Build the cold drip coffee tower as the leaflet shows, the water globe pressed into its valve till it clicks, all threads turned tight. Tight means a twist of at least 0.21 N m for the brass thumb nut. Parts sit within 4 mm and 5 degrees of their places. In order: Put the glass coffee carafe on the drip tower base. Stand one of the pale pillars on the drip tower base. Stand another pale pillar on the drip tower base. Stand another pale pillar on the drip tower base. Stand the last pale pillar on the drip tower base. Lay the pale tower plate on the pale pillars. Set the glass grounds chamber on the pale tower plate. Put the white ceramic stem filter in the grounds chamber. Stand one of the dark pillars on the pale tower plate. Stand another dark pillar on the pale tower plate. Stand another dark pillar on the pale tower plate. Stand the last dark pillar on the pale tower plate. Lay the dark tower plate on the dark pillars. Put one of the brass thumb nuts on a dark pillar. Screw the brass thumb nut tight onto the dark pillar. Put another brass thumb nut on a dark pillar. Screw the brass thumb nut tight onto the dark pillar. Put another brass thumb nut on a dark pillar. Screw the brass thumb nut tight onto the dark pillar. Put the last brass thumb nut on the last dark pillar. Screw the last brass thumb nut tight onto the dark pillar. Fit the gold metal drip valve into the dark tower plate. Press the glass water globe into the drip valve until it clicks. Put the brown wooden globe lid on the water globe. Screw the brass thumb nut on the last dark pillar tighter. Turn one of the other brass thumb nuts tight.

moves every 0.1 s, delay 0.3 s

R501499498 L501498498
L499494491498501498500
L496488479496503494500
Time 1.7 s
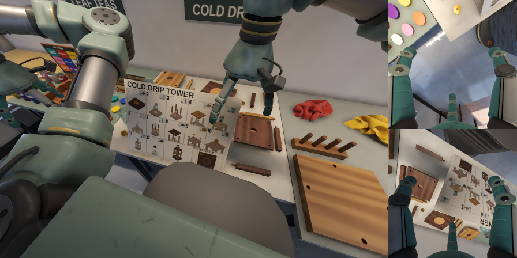C552 R529558311500600500406500534142t500418647i571541647m429541647e592518287 L386573320500600500594500467142t500582647i571459647m429459647e452528336 E519552

L492487462492506488500
L489491448489509484500
L487502439492506489500
L489514436500500500500e470497495
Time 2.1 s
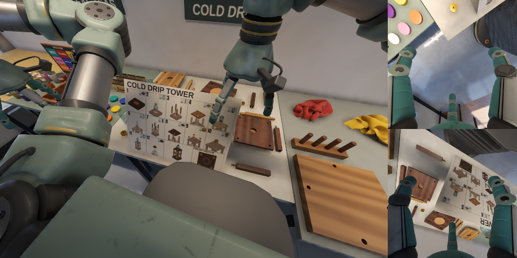C552 R529559311500600500406500534142t500418647i571541647m429541647e592518287 L385571317503600497594496465142t500582647i571459647m429459647e451525335 E519552

L493523442507495510500
L497526453510493514500
L498521468508494512500
L499513482504496508500
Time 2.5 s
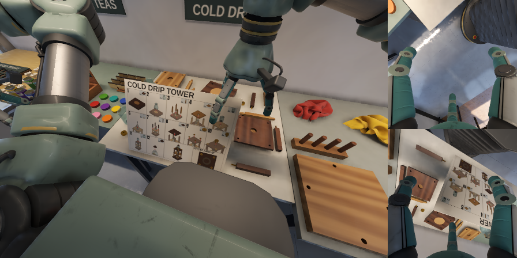C552 R529558311500600500406500534142t500418647i571541647m429541647e593518287 L382573298513599491591485461142t500582647i571459647m429459647e439518332 E519552

R500499499
hold
hold
hold
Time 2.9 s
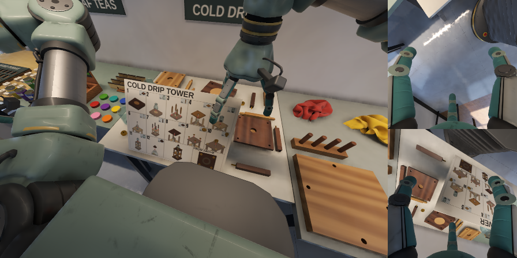C552 R529559311500600500406500534142t500418647i571541647m429541647e593518287 L381580288501600500594499466142t500582647i571459647m429459647e434522332 E519552

hold
hold
L501498498
L501497498
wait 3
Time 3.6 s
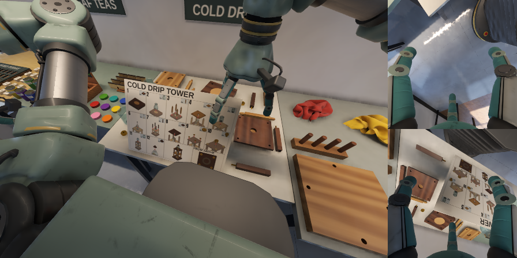C552 R529559311500600500406500534142t500418647i571541647m429541647e593518287 L381580288500600500594500466142t500582647i571459647m429459647e434523333 E519552

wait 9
R503497499500501500500t500501500i499500500m501500500
R513491501498504499500t500509500i492496500m508496500
R527484503496509498500t500512500i490494500m510494500
R546483502494514498500t500511500i491494500m509494500
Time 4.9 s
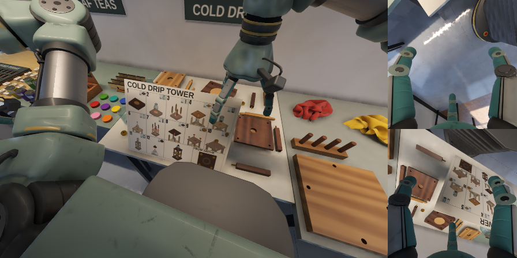C552 R529559311500600500406500534142t500418647i571541647m429541647e592518287 L381579288500600500594500466142t500582647i571459647m429459647e434522332 E519552

R560486500492517498500t500508499i491495499m509495499
R569494496491517497500t500506500i491495500m509495500
R572502493491516497500t500505500i491495500m509495500
R572510489493514498500t500506500i490494500m510494500
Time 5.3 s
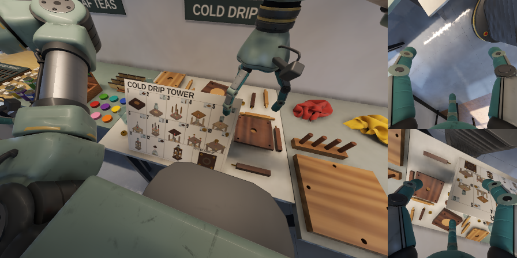C552 R539555312502600495410504543123t500431647i560535647m440535647e596515284 L381580288500600500594500466142t500582647i571459647m429459647e434522332 E519552

R571516487496511499500t500507500i490494500m510494500
R569522485500509500500t500508500i490494500m510494500
R568526483502507500500t500508500i490494500m510494500
R566530482504506500500t500508500i490494500m510494500
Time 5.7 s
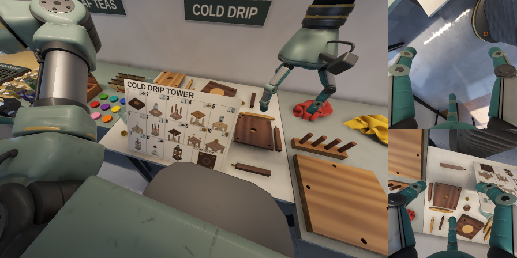C552 R561556310502599485419510558101t500438647i549528647m451528647e609514274 L381579288500600500594500466142t500582647i571459647m429459647e434522332 E519552

R565532481505505500500t500508500i496497500m504498500
R562535481506505500500t500508500i496498500m504498500
R561538480506504500500t500511500i498499500
R558540479506503500500t500509499i486492497m514492497
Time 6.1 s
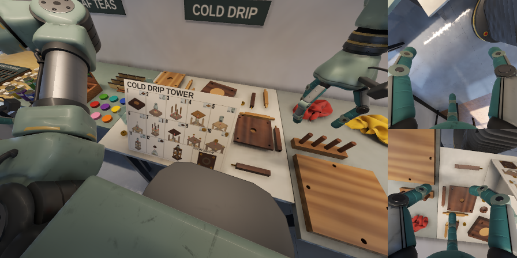C552 R583564305501599487424509564077t500448647i537522647m463522647e624520261 L380579288500600500594500466142t500582647i571459647m429459647e433522332 E519552

R556542479506503499500t500502500i499499500m501499500
R548538481505502499500t500507499i492496498m508495498
R538533484505502499500t500501500i505503501m495503501
R524521490
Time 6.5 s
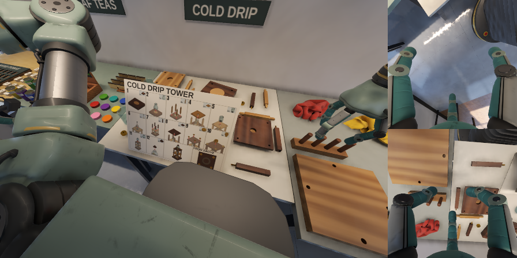C551 R603577300500600494427504568058t500459646i530517646m470518646e636530245 L380579288500600500594500466142t500582647i571459647m429459647e433523333 E519552

R512511494
hold
hold
hold
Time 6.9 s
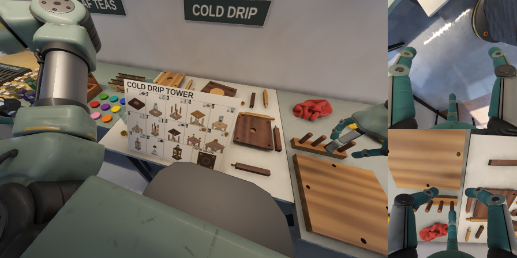C551 R614587295500600499428501570061t500461646i533519646m467519646e642539233 L380579288500600500594500466142t500582647i571459647m429459647e433523333 E519552

hold
hold
R500498499
R499497498
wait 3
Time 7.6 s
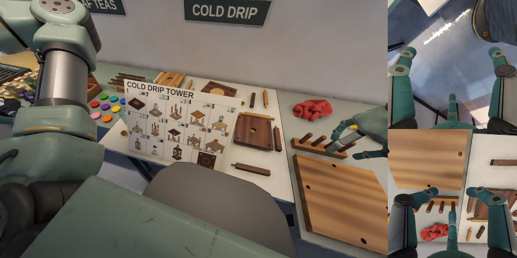C551 R615588295500600499428501570063t500460646i534520647m466520647e642539231 L380579288500600500594500466142t500582647i571459647m429459647e433523333 E519552

hold
R500497499 L500498499
R500493499e500496502 L500494499e502495500
R500486499e500489502 L500487499e502488500
R500479499e500481503 L500479499e502480501
R500472499e499474502 L500472499e502474501
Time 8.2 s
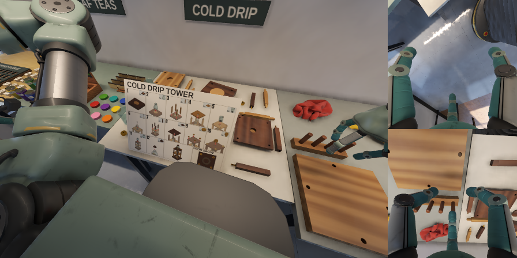C551 R615588295500600499428501570063t500460646i534520647m466520647e642539231 L380579288500600500594500466142t500582647i571459647m429459647e433523333 E519552

R500466499e499469503 L500466499e502470500
R499464499e499467503 L499464499e502468500
R499465499e499468503 L499465499e502468500
R499468499e499469502 L500468499e502470500
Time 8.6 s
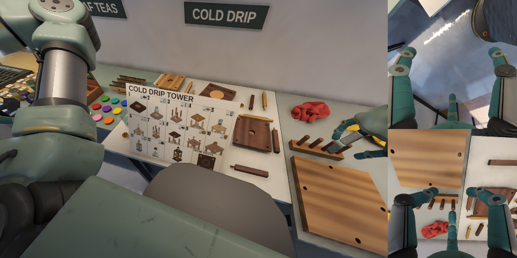C551 R615587295500600499428501570063t500460646i534520647m466520647e642539231 L380579288500600500594500466142t500582647i571459647m429459647e433522332 E519552

R500469499e499471502 L500470499e502472501
R500469499e499470502 L500469499e502472501
R500469499e499471502 L500470499e502472501
R500469499e499470502 L500469499e502472501
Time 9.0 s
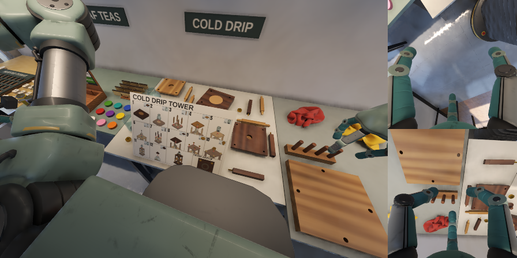C551 R615586295500600499428501570063t500460646i534520647m466520647e642539231 L380578288500600500594500466142t500582647i571459647m429459647e433521332 E519552

R500470499e499471502 L500470499e502472501
R500469499e499470502 L500469499e502472501
R499470499e499471502 L499470499e502472501
R499471499e499471502 L499471499e501473501
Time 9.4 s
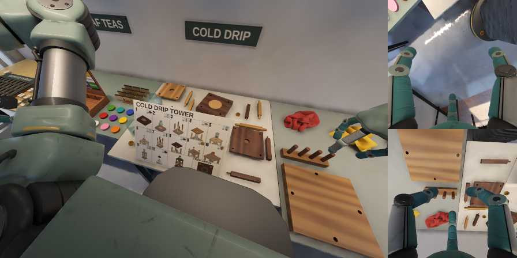C551 R615586295500600499428501570063t500460646i534520647m466520647e642539231 L380578288500600500594500466142t500582647i571459647m429459647e434521332 E519552

R499474499e500473502 L499474499e501475502
R500479499e500477502 L500480498e501480502
R500487499 L500487498e501488502
hold
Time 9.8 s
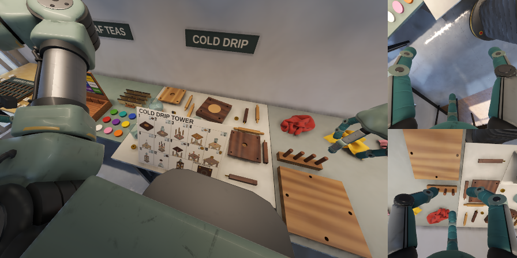C551 R615586295500600499428501570063t500460646i534520647m466520647e642539231 L380578288500600500594500466142t500582647i571459647m429459647e433521332 E519552

hold
hold
hold
B500500503
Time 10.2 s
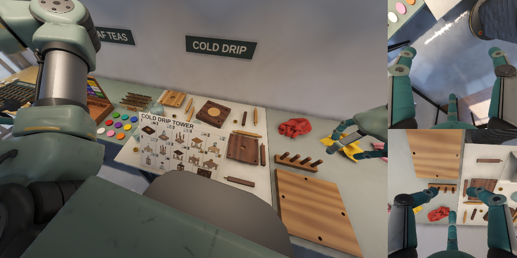C551 R615588295501600499428501570063t500460646i534520647m466520647e642540231 L380580288500600500594500466142t500582647i571459647m429459647e433523333 E519552

B500500510
B501500519
B501499528
B501499537
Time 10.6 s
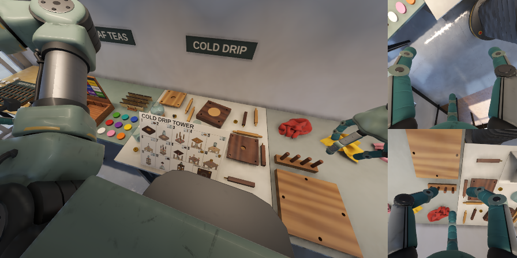C551 R615588295500600499428501570063t500460646i534520647m466520647e642539231 L380579288500600500594500466142t500582647i571459647m429459647e433522333 E519552

B501499545
B502499553
L499499499 B502499560
R499498499 B502499566
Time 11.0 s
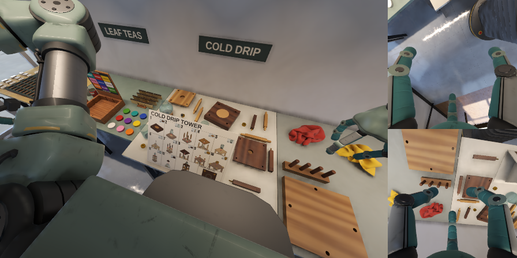C551 R615588295500600499428501570063t500460646i534520647m466520647e642539229 L380579288500600500594500466142t500582647i571459647m429459647e435522334 E519552

B502499571
B502499575
B502499578
B502499581
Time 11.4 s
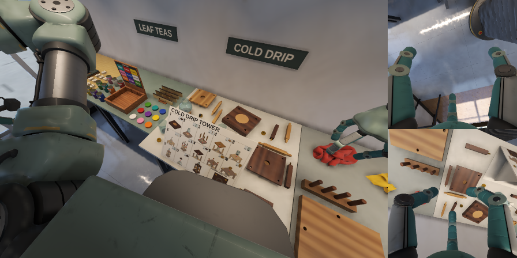C551 R615588295500600499428501570063t500460646i534520647m466520647e642539227 L380579288500600500594500466142t500582647i571459647m429459647e436522334 E519552

B502499583
B502499583
B502498581
B502498580
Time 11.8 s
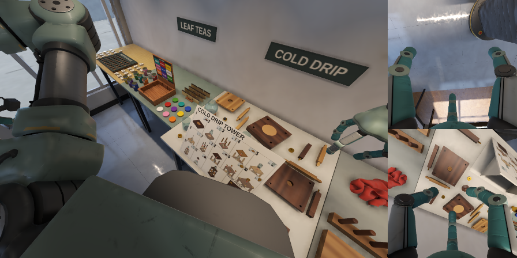C551 R615588295500600499428501570063t500460646i534520647m466520647e642539226 L380579288500600500594500466142t500582647i571459647m429459647e436522334 E519552

B503499577
B503499573
B502499568
B501499563
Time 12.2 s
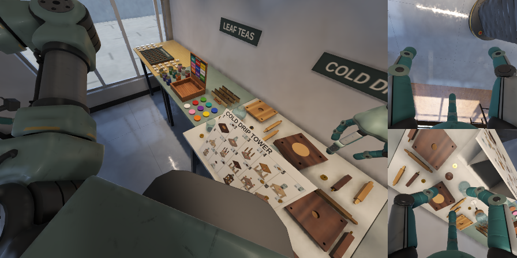C551 R615588295500600499428501570063t500460646i534520647m466520647e643539227 L380579288500600500594500466142t500582647i571459647m429459647e436522334 E519552

B501499557
B501499549
B501499541
B501499533
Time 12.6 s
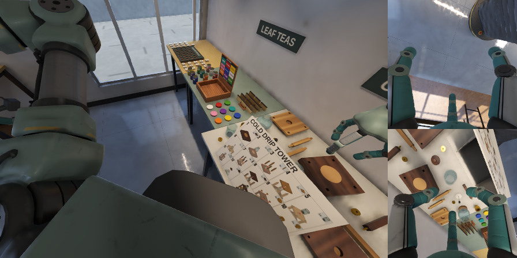C552 R615588295500600499428501570063t500460646i534520647m466520647e642539228 L380579288500600500594500466142t500582647i571459647m429459647e435522333 E519552

B501500525
B501500515
hold
hold
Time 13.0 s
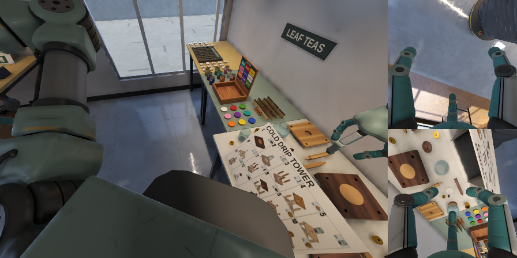C551 R615587295501600499428501570063t500460646i534520647m466520647e643539230 L380579288500600500594500466142t500582647i571459647m429459647e434522333 E519552

hold
hold
hold
hold
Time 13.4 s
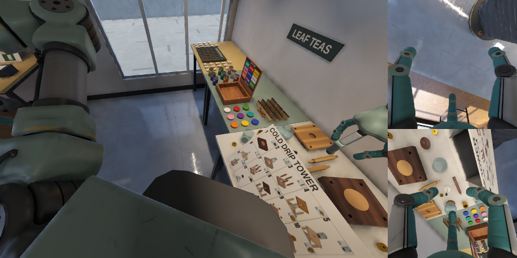C551 R615588295501600499428501570063t500460646i534520647m466520647e642539231 L380579288500600500594500466142t500582647i571459647m429459647e433522332 E519552

E498500
E485498
E460496
E428492
E397489
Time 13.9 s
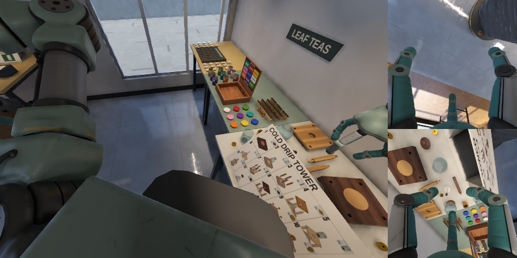C551 R615588295500600499428501569063t500460646i534520647m466520647e642539232 L380579287500600500594500467142t500582647i571459647m429459647e433522332 E519552

E371486
E354484
E346483
E349483
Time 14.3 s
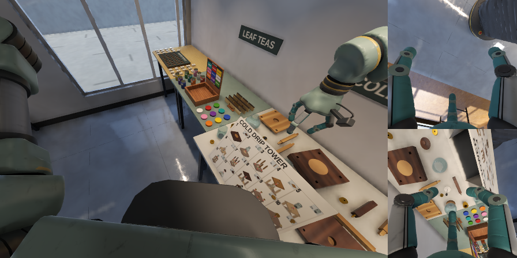C550 R588588326501600499410501544063t500460646i534520647m466520647e634540275 L367580246500600500600500498142t500582647i571459647m429459647e403523305 E501550

E363485
E386487
E417491
hold
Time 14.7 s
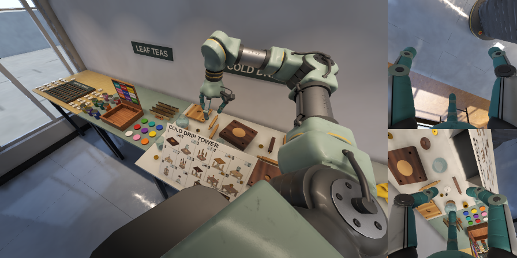C545 R509590357501600500402501481063t500460646i534520647m466520647e577542344 L382582160500600500581500559142t500582647i571459647m429459647e375525229 E464545

hold
hold
hold
hold
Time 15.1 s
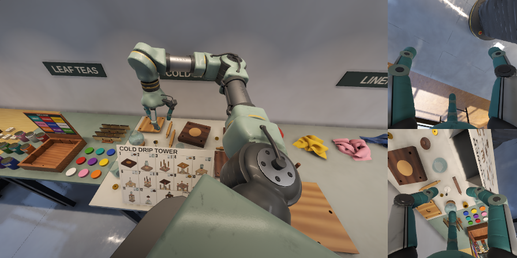C543 R464591352501600500414501448063t500460646i534520647m466520647e532543362 L411583123500600500556500583142t500582647i571459647m429459647e381526185 E444543

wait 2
R511503508
R521510517
R531524525500502500500
R534538527500504500500
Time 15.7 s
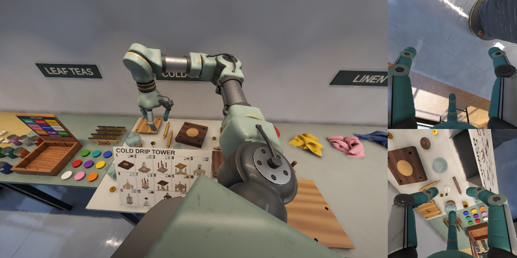C543 R462591351501600500415501447063t500460646i534520647m466520647e530543363 L413583122500600500555500583142t500582647i571459647m429459647e382526184 E443543

R532551524500506501500
R528558520500507501500
R522563514500507501500
R517566510500506500500
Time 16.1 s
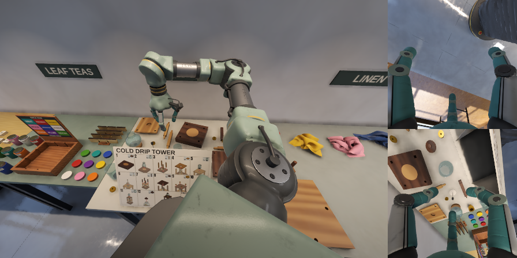C543 R471600359501600500414501449063t500460646i534520647m466520647e539547362 L413583122500600500555500583142t500582647i571459647m429459647e382526184 E443543

R512567505500506500500
R509567501500505500500
R505560498
R502549496501502501500e492514501
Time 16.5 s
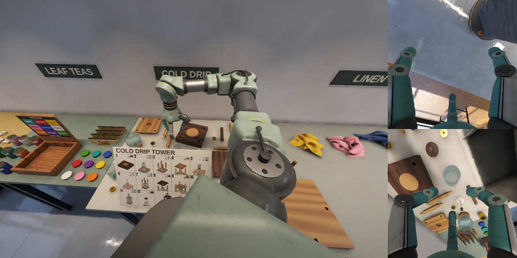C543 R478621364500600500410500456063t500460646i534520647m466520647e547556361 L412583122500600500555500583142t500582647i571459647m429459647e382526184 E443543

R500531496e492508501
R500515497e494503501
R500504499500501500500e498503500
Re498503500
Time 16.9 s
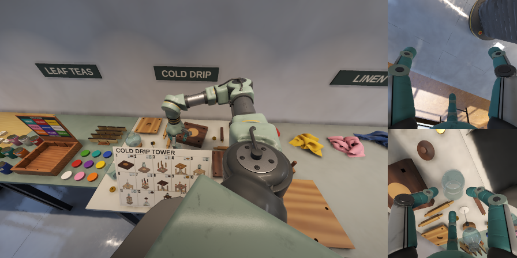C543 R479640364500600500409500459063t500460646i534520647m466520647e547562361 L412583122500600500555500583142t500582647i571459647m429459647e382526184 E443543

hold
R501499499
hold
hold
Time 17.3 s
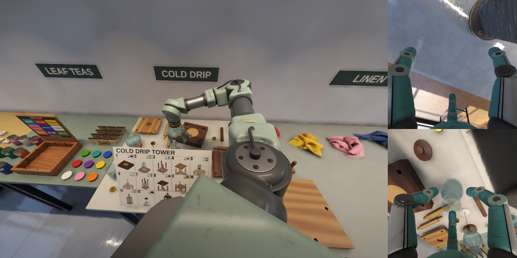C543 R479643364500600500408500460063t500460646i534520647m466520647e547564361 L412583122500600500555500583142t500582647i571459647m429459647e382526184 E443543

R495498504
R489498509
R484498514
R483498514
R488498511
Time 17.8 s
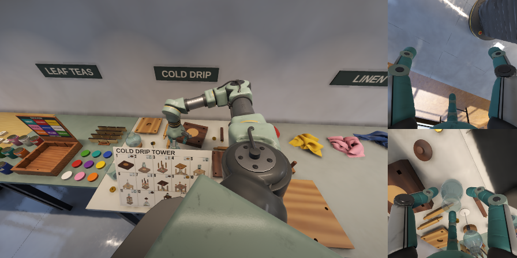C543 R479643364500600500408500460063t500460646i534520647m466520647e546564361 L412583122500600500555500583142t500582647i571459647m429459647e382526184 E443543

hold
hold
R500499499501500501500
hold
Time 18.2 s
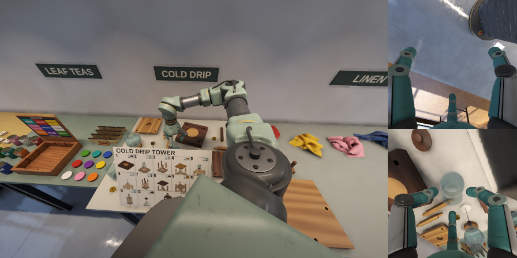C543 R474643368500600500408500460063t500460646i534520647m466520647e541565362 L412583122500600500555500583142t500582647i571459647m429459647e382526184 E443543

R501499499
hold
R501504499
R501513499
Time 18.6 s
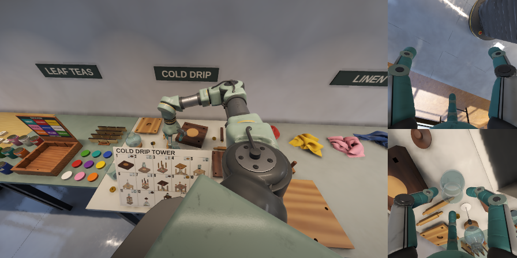C543 R473643369500600500408500460063t500460646i534520647m466520647e541565362 L413583122500600500555500583142t500582647i571459647m429459647e382526184 E443543

R500519499499499500500
R500519500
R500515499
R501511499500500500500
